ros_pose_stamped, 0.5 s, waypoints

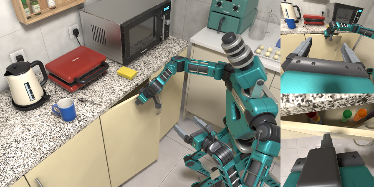R 576 -216 360, 43 -38 -82, -66 -76 0, 0. L 400 156 548, 43 -90 -7, -90 -43 -7, 94. Camera 666 895 1370, -7 -76 -65, -99 11 -2
right_pose: {position: {x: 0.5763, y: -0.2156, z: 0.3596}, orientation: {x: 0.894, y: -0.334, z: 0.282, w: 0.105}}
right_gripper: {position: 0.0000}
left_pose: {position: {x: 0.3997, y: 0.1561, z: 0.5475}, orientation: {x: 0.605, y: -0.411, z: 0.590, w: 0.342}}
left_gripper: {position: 0.0940}

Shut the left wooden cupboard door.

right_pose: {position: {x: 0.5944, y: -0.2448, z: 0.3600}, orientation: {x: 0.893, y: -0.334, z: 0.283, w: 0.106}}
left_pose: {position: {x: 0.3996, y: 0.1560, z: 0.5473}, orientation: {x: 0.605, y: -0.411, z: 0.590, w: 0.342}}
